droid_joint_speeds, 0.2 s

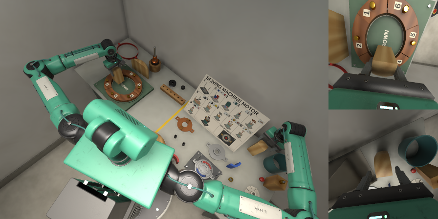R joints 101 87 -102 97 -90 89 -137, 482 -606 137, 0 0 -100, -54 -84 0, 69. L joints 89 68 -90 104 90 -89 -74, 552 415 136, 0 0 -100, -94 34 0, 53. Torso joints 572. Base. Camera -13 -164 1015, 45 16 -88, 42 -91 4

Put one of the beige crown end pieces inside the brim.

[-0.17, -0.01, -0.07, -0.01, -0.03, -0.24, 0.00, 0.37, 0.00, 0.00, 0.00, 0.00, 0.00, 0.00, 0.00, 0.61, 0.000, 0.000, 0.000, 0.00]
